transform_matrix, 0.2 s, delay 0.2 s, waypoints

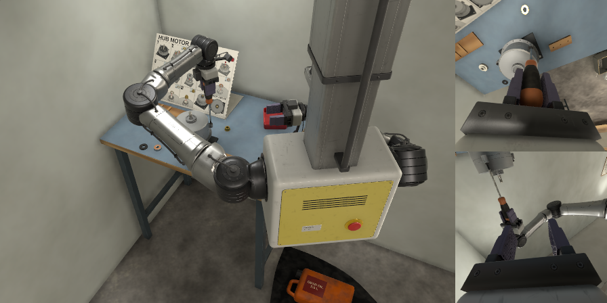R 452 63 1008, -3 100 0, -100 -3 0, 56. L 563 286 1067, 0 -1 -100, -93 -38 0, 29. Base. Camera -668 272 1922, 72 -3 -69, -8 -100 -4
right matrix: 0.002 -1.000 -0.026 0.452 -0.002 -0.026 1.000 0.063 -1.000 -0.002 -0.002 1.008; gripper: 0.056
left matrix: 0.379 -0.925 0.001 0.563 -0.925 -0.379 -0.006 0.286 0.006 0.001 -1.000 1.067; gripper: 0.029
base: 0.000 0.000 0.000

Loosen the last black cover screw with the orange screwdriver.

right matrix: -0.003 -1.000 -0.026 0.452 -0.006 -0.026 1.000 0.063 -1.000 0.003 -0.006 1.008
left matrix: 0.489 -0.872 0.001 0.563 -0.872 -0.489 0.004 0.285 -0.003 -0.003 -1.000 1.064; gripper: 0.023
